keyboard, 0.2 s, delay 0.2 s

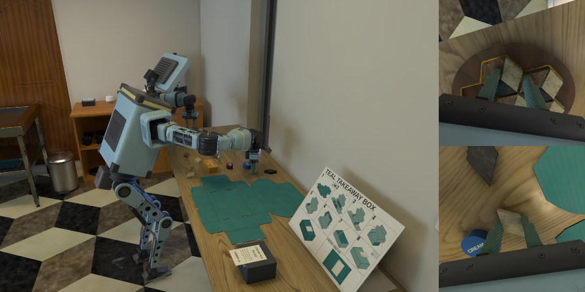R 189 858 1624, 0 100 -1, -4 -1 -100, 35. L -213 834 2259, -1 100 1, 98 1 -20, 43. Base. Camera 880, 0 40 92, 100 0 0

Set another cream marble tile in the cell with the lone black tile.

R> a11 r24 w15 q2 x10 L> a5 r17 w26 z9
